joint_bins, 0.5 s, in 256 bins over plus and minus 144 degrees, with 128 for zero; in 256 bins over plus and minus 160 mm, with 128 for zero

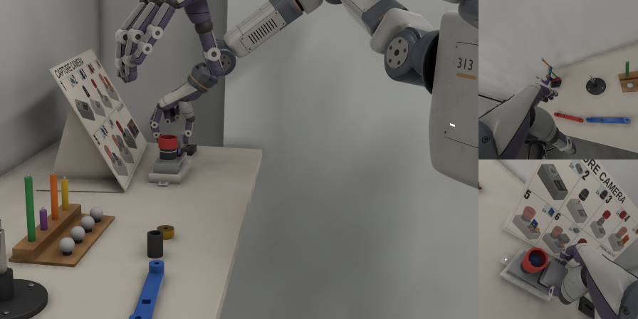R joints 11 118 -54 94 104 -15 25, 376 -698 86, 0 0 -100, 84 -54 0, 46, tips 15 17 124, 24 77 125, 6 77 125, -10 43 56, -22 41 51. L joints 111 8 -84 73 -106 89 -117, 624 -38 346, 0 0 -100, -100 0 0, 96, tips 15 12 123, 21 -106 124, 4 -106 125, -13 -107 122, -28 -104 102. Torso joints 677. Camera 889 675 447, -43 -86 -27, -90 44 4

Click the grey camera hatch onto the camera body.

128 127 127 127 128 129 127 82 128 128 128 128 128 128 128 128 128 128 128 128 128 128 128 128 128 128 128 128 128 128 255 128 128 128 128 128 128 128 128 128 128 128 128 128 128 128 128
